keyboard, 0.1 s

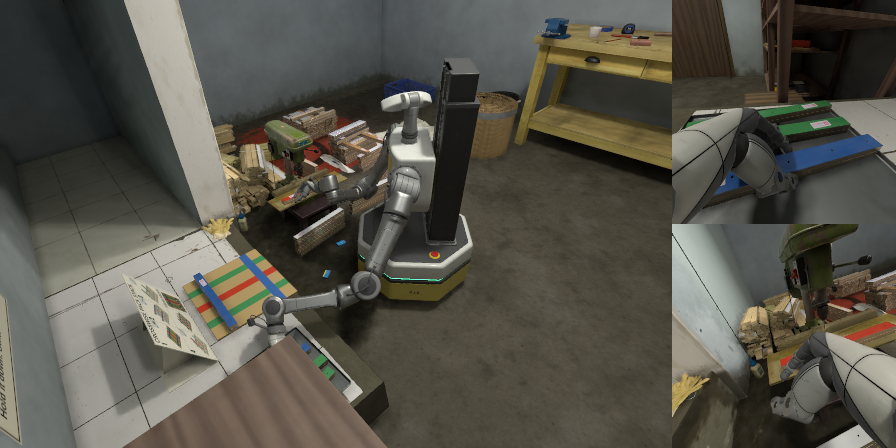R -264 1046 1591, -75 64 -18, -21 3 98, 16, tips 15 28 134, 17 73 135, 6 47 81, -11 43 72. L -283 1129 640, -42 80 -42, -70 1 72, 29, tips 15 -27 135, 25 -72 136, 7 -72 136, -10 -43 71. Base. Camera 1159, -3 61 79, 100 5 0

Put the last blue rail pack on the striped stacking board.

R> x1 L> x17 thumb 1 -11 -6 index 0 6 -3 middle 0 6 -3
